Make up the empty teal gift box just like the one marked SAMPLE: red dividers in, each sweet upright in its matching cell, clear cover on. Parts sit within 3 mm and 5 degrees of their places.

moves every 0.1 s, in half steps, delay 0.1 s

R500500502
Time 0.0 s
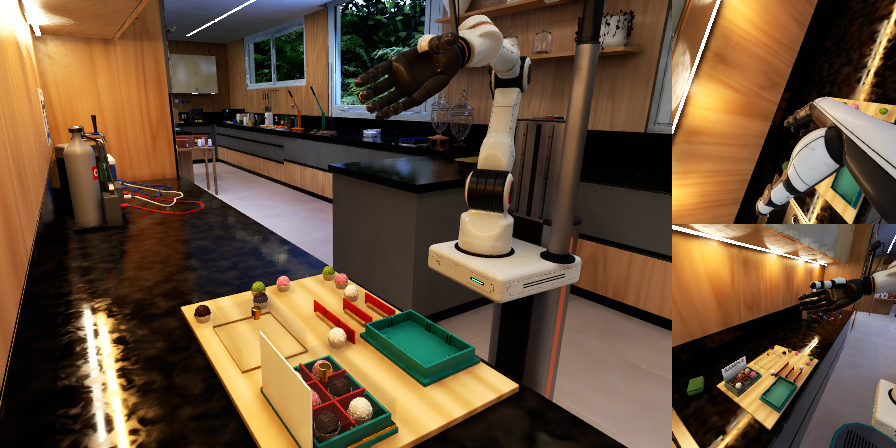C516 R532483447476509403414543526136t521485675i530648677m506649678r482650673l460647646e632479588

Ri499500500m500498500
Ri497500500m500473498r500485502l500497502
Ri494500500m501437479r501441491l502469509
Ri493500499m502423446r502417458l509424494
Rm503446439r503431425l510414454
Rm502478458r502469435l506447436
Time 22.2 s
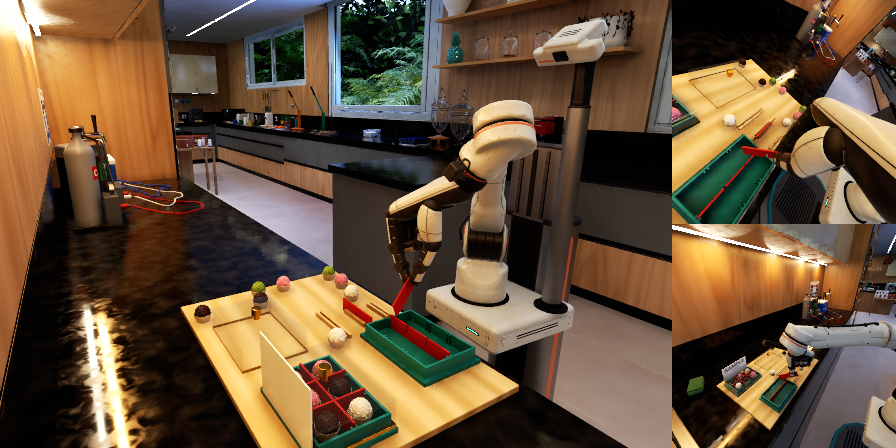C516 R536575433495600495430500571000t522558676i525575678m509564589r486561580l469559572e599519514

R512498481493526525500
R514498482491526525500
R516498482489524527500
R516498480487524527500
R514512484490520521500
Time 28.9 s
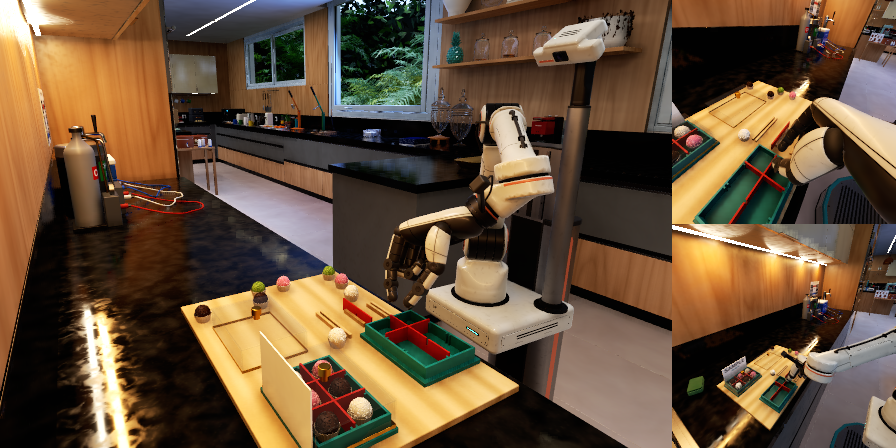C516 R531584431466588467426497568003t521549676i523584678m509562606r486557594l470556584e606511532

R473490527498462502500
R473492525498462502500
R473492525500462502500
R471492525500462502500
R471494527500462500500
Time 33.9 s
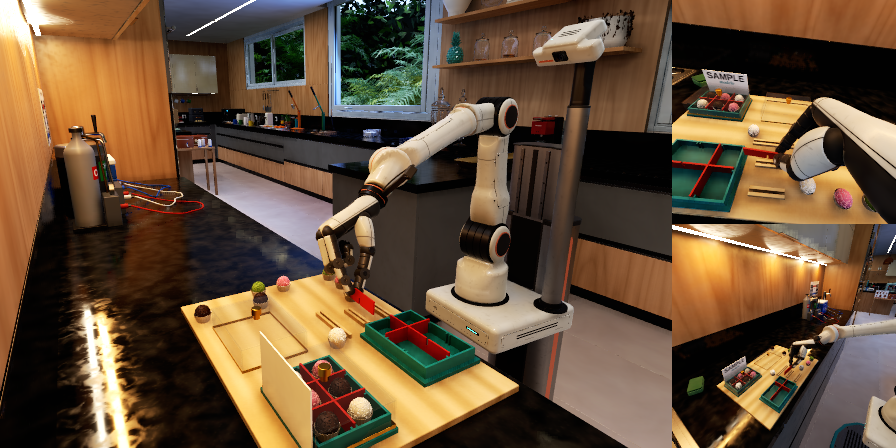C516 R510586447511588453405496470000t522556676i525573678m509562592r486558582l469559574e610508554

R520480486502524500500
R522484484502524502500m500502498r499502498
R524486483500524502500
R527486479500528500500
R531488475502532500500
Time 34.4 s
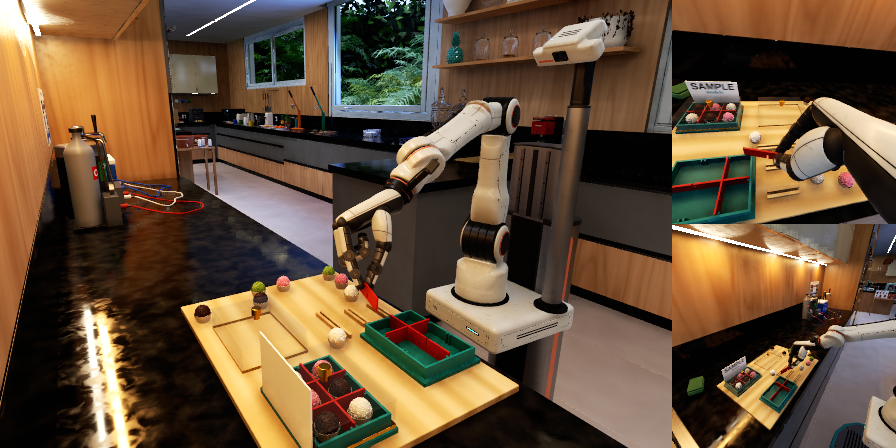C516 R515581442499588452400495492000t522556676i525573678m509564589r486560580l469559573e614508557

R533490474502536500500
R534492472502538500500
R534494472502538500500
R534498472504536500500
R536500470504536498500
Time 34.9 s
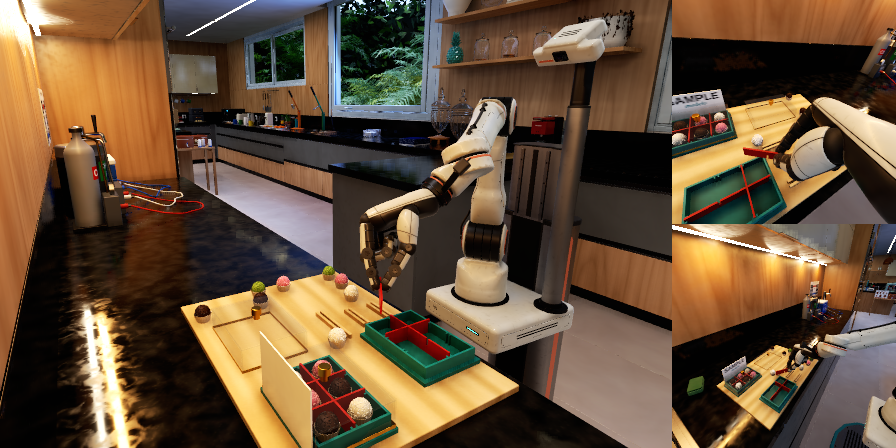C516 R523579435482588457404494527000t522556676i525573678m509564589r486560580l469559573e610508552

R536502470502536498500
R536502470502538498500
R534504470502538498500
R534506470502538498500t504528488r500501499
R536506470504536496500
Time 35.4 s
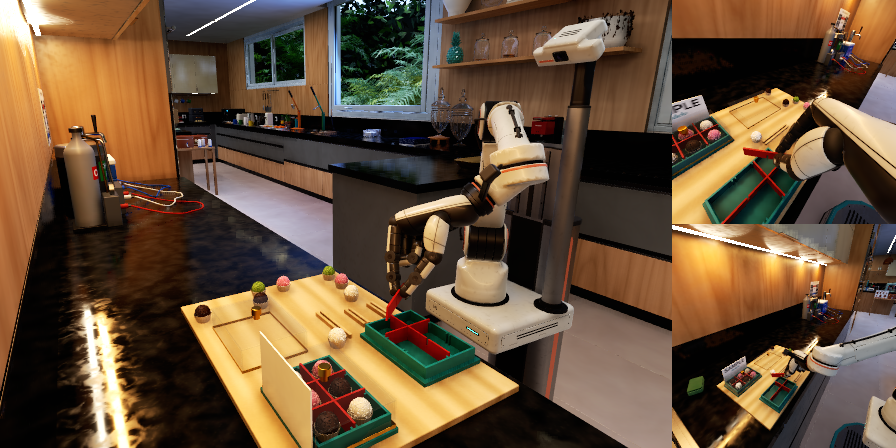C516 R532579427468589467419493558000t522556676i525573678m509564589r486560580l469559573e606511534

R536508468504536496500
R536510466502538498500
R538512464502538498500
R540514464502536496500
R536518468502532496500
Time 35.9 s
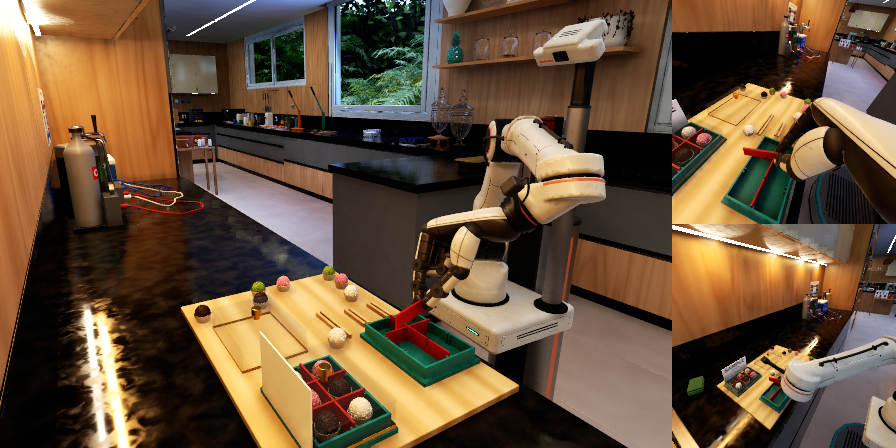C516 R541580418459589481444492583000t522556676i525574678m509564589r486561579l469559572e605521510

R529520475502526496500
R518518484500516498500
R509510495
R502502502500500498500
hold
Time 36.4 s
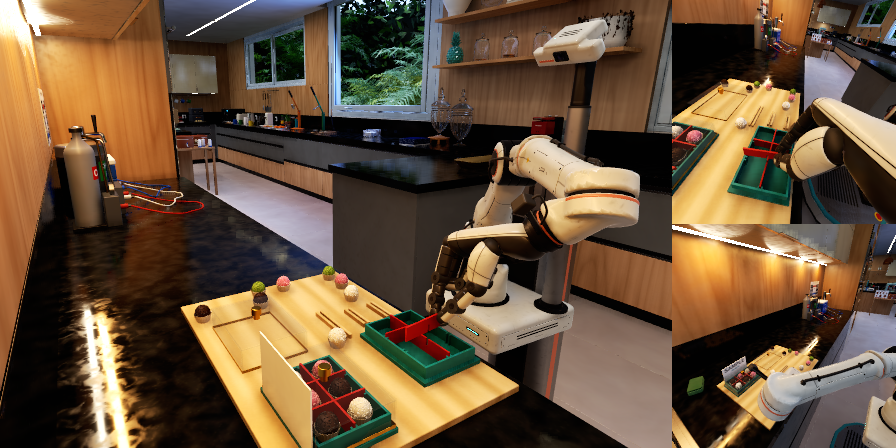C516 R546583413457590489458491591000t522556676i525574678m509564589r486561579l469559572e605532495

hold
R502506502496502496500
R502516504491506493500
R500514504491506493500
hold
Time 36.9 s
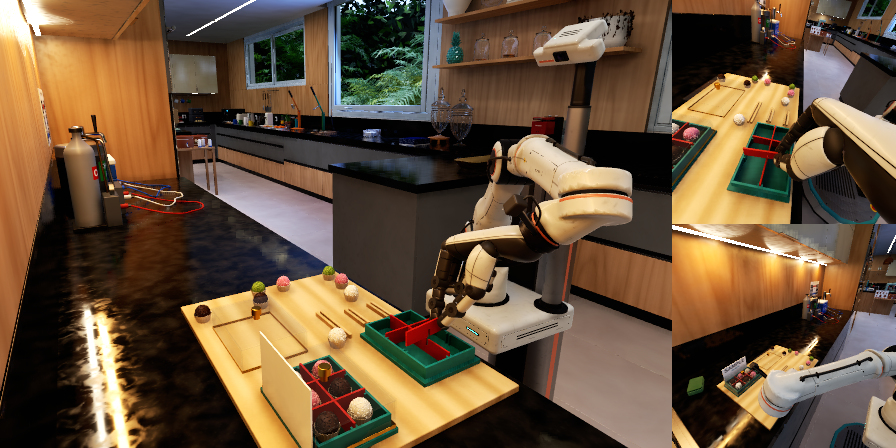C516 R546586413460591487461496592000t522556676i525574678m509564589r486561579l469559572e604531496

R502498502t505528488
hold
hold
R500498504498502500500
hold
R500502504
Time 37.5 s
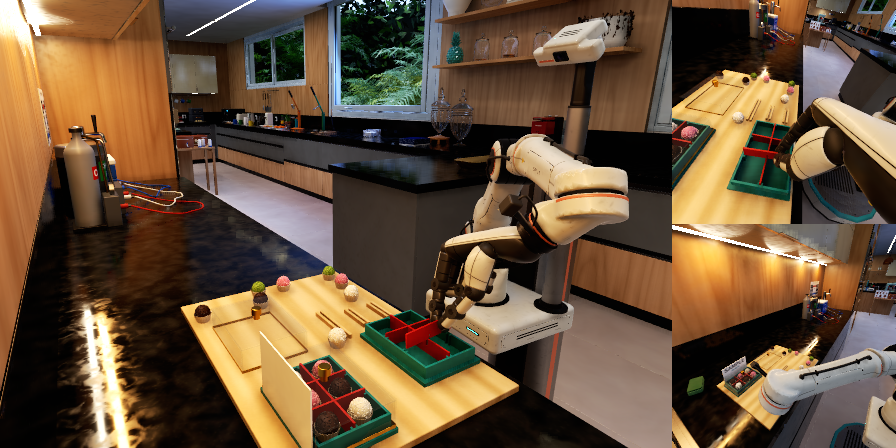C516 R546586413461591486462498592000t522556676i525574678m509564589r486561579l469559572e603531496

R500508502
R500510502
R498506502500500502500
R498504502498500504500
R502506502495500507500
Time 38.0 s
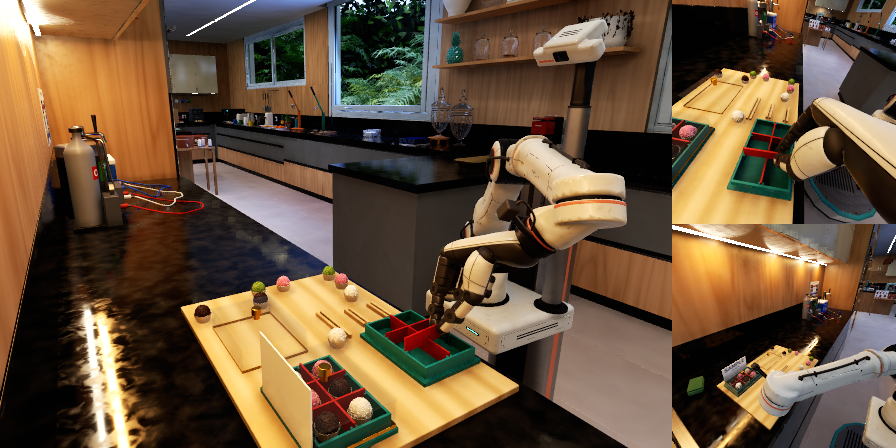C516 R546588413461591486462498592000t522556676i525574678m509564589r486561579l469559572e603531496

R505506505495500507500
R505504507495500505500
R504504504
R502508502
R502508502
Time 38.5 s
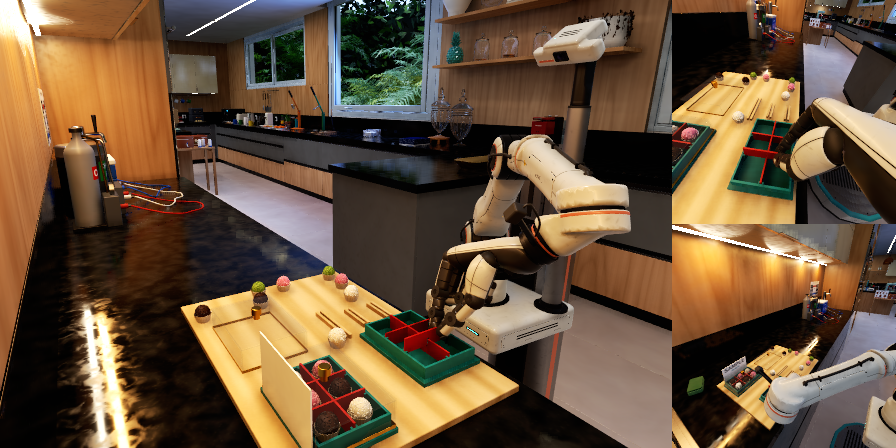C516 R546590413456588482462500592000t522556676i525574678m509564589r486561579l469559572e605529498

hold
hold
hold
hold
R500506504
R500512504
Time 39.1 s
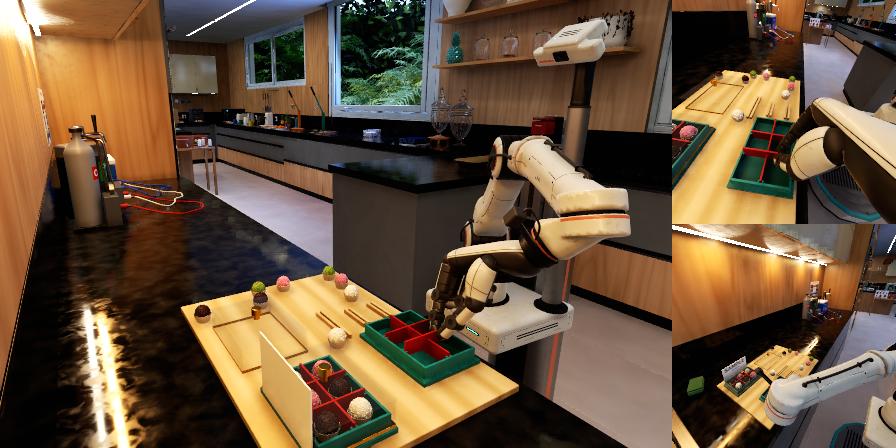C516 R546591413456588482462500593000t522556676i525574678m509564589r486561579l469559572e605529498

R500512502
R502506502t505521492i503478491
Rt502507498i501492498
Rt499499500i499500500
Rt498499500i497501500
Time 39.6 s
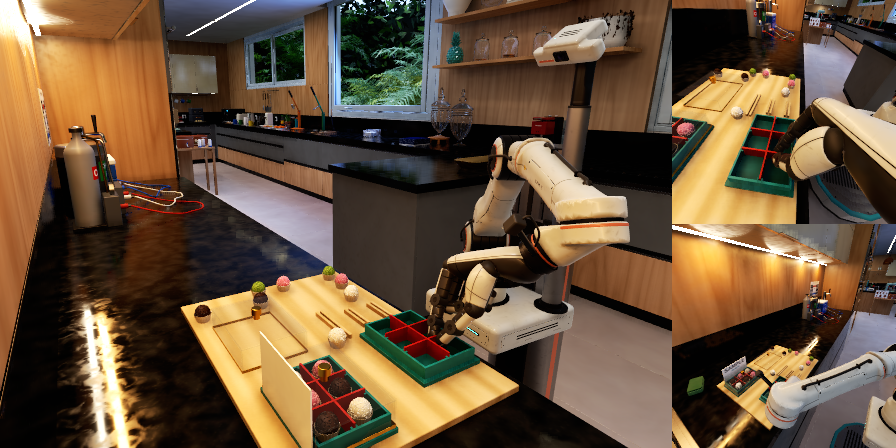C516 R546594413456588482462500593000t525556676i528574679m509564589r486561579l469559572e605529498

Rt499499499i499502499
Rt499499499i499502499
Rt499495500i498508500m500499503r500499502l500499502
Rt499494501i498509500m500499507r500496504l500500504
Rt499496501i498506500m500496508r500498509l500499505
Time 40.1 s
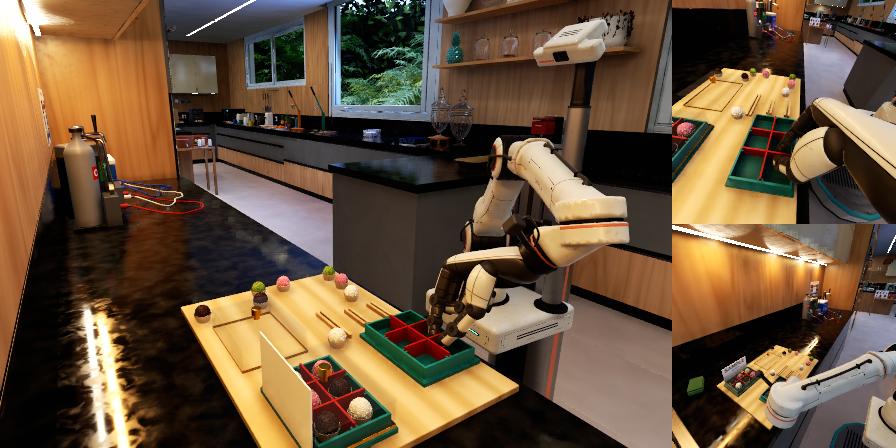C516 R546594413456588482462500593000t522552675i524578678m509564589r486560580l469559573e605529498

Rt500500501m500499509r500499506l501497508
Rt500501500i499500500m500501506r500500504
Rt500501500m500501506r500500503l501499503
Rr500500503l501500502
Rm500500503r500500503l501500502
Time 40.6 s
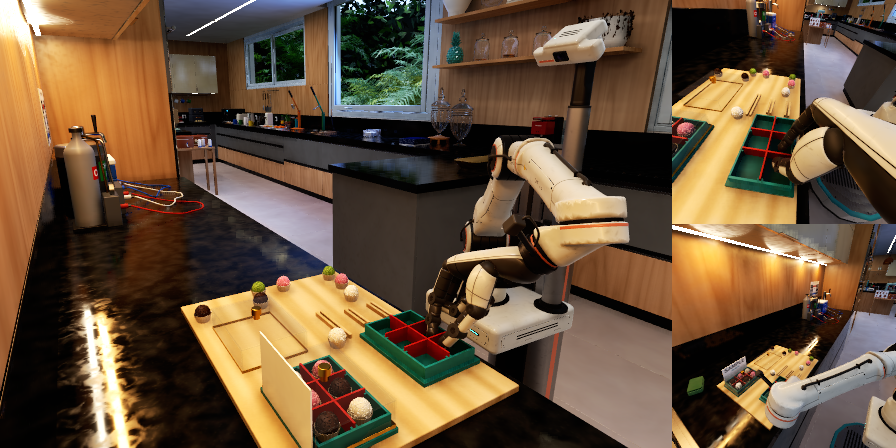C516 R546594413456588482462500593002t522549676i522584678m509562602r486557589l469556582e605529498

Rm500500502r500500503
R500496502t500497500i500503500r500500503l500499502
R500486502t500491500i499509500
R498474504500498500500t500488500i499512500
R481462508500490502500i499509500
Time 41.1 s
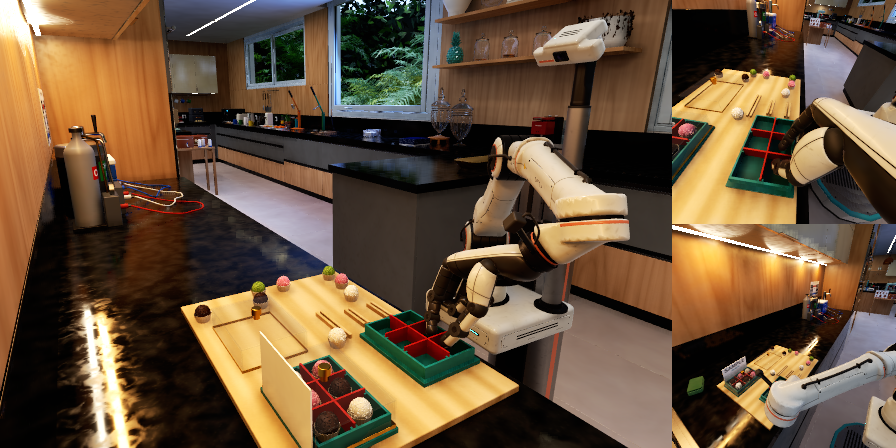C516 R546592413456588482462500592010t521544677i522589678m509562605r486557593l469555585e605529498

R460456513500480502500
R443464520500470502500
R433474520500464504500
R433482520499462506500
R433486520499462506500
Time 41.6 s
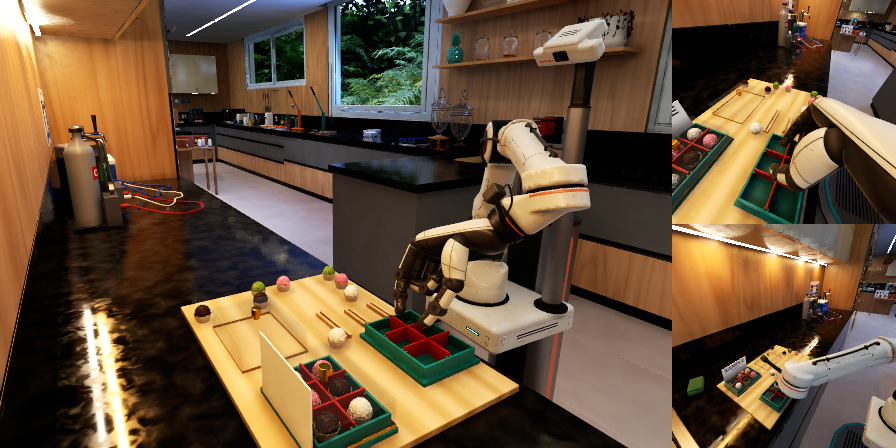C516 R533584416460587472440498580020t521537676i522596678m509562605r486557594l469555585e603521509

R435490521498462504500
R433492520498460504500
R431494522498462504500
R429496522498464504500
R439502519498470504500
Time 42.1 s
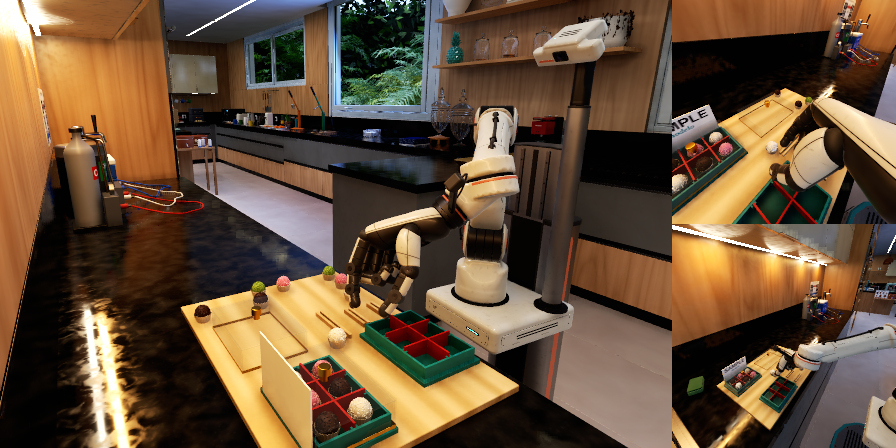C516 R515582420470586458416497554020t521537677i521596678m509562605r486557594l469555585e602513527

R452506517498476504500
R473506511
R491500507498496502500
hold
hold
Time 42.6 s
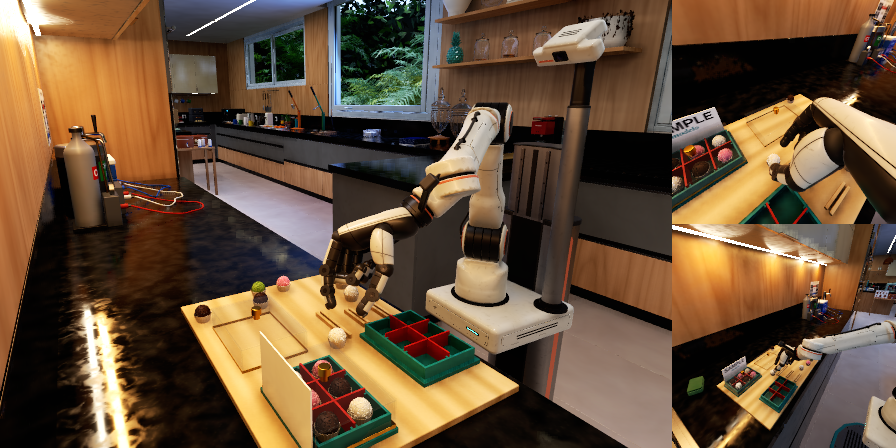C516 R507583422476585453409496541020t521537677i521596678m509562605r486557594l469555585e601512533

R488520497
R477540491500502500500
R479544490
R489534491
R495522493
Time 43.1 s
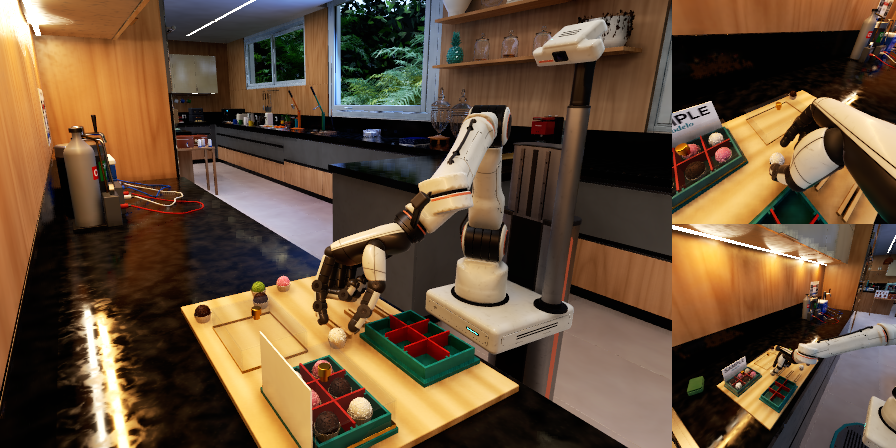C516 R503591420475585453409496542020t521537677i521596678m509562605r486557594l469555585e598513529

R496516496
hold
R502500502
hold
Rt500506500i500495500
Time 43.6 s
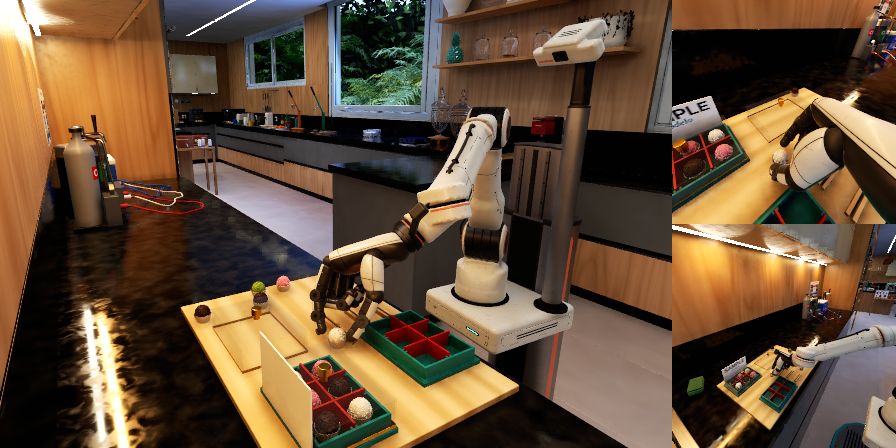C516 R503594419475585453409496542020t521537677i521596678m509562605r486557594l469555585e597514527

hold
R500498502i500495500
Rt500504500i500495500
Rt500504500i500495500
Rt500504500i501495500
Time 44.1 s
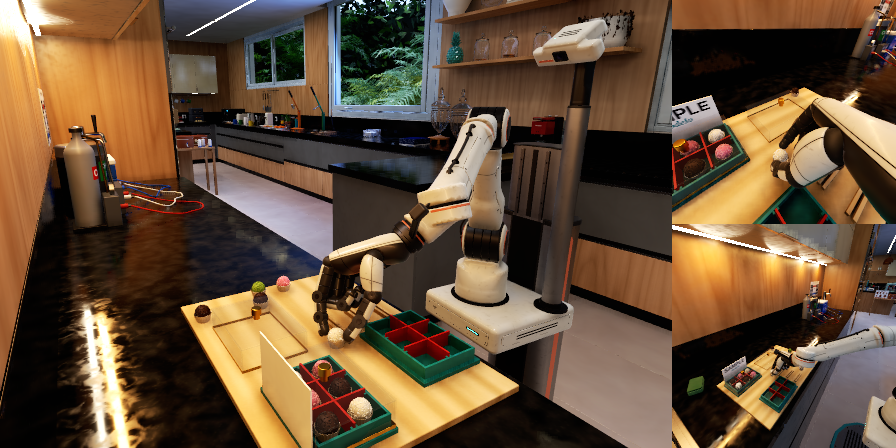C516 R503594419475585453409496542011t522543677i522589678m509562605r486557594l469555585e597514527

Rt500502499i500497499l501500499
Rt500507498i501493498m500500497r500500497l501501497
Rt501512496i502488496m500499495r500500496l501501496
Rr500500496l501501496
Rt501513497i502488497m500500495r500500496l501501496
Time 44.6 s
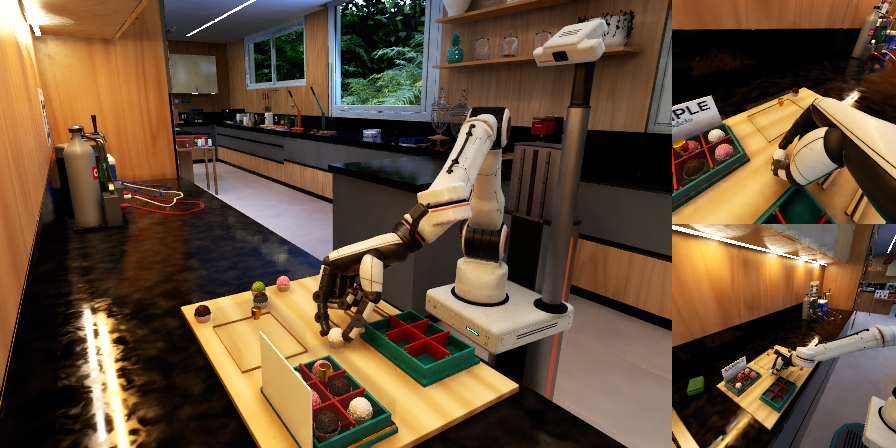C516 R502594419475585453409496542008t522545676i522587678m509561601r486557590l470556582e597514527

Rm500500495r500500496l501501496
Rr500501496
Rt501512497i501488496m500500496r500501496l500500497
Rm500500496r499501496l500500497
R500494502
